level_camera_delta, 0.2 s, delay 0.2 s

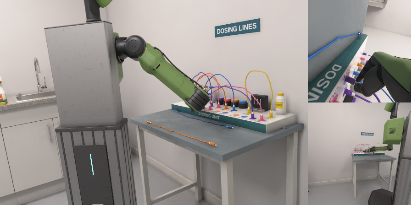R 267 339 1558, 77 39 51, -56 1 83, 0, tips 15 35 124, 16 56 126, 6 44 72, -10 40 64. Base. Camera 1220, -2 19 98, 100 9 0

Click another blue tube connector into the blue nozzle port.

R484494488497499501512t500492500i499510500m500500503r500500502
